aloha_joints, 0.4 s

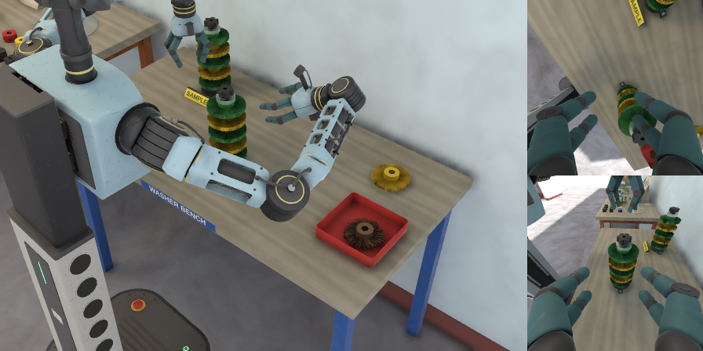R joints 46 54 -31 89 125 -91 20, 469 -192 300, -14 87 -47, 99 16 0, 67, tips 19 -41 131, 19 42 131, -19 42 131, -19 -42 131. L joints 100 39 -82 101 101 -102 -139, 454 128 314, 0 0 -100, 91 -41 0, 50, tips 18 33 131, 19 -33 131, -19 -33 131, -19 33 131. Torso joints 673. Base. Camera -528 -1114 1244, 54 53 -66, 69 -72 0
[1.747, 0.673, -1.433, 1.769, 1.756, -1.780, -2.435, 0.45, 0.018, 0.033, 0.131, 0.019, -0.033, 0.131, -0.019, -0.033, 0.131, -0.019, 0.033, 0.131, 0.806, 0.947, -0.547, 1.559, 2.183, -1.586, 0.355, 0.60, 0.019, -0.041, 0.131, 0.019, 0.042, 0.131, -0.019, 0.042, 0.131, -0.019, -0.042, 0.131, 0.673, 0.000, 0.000, 0.000]

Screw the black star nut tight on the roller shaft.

done
